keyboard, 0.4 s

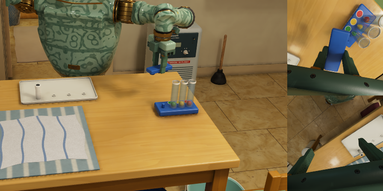R -456 634 1904, 0 100 0, 99 0 -14, 110. L 112 769 1663, -1 100 0, 60 0 -80, 35. Base. Camera 938, 3 47 88, 100 -7 0

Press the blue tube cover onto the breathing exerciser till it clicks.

L> d76 r9 s24 e16 x34
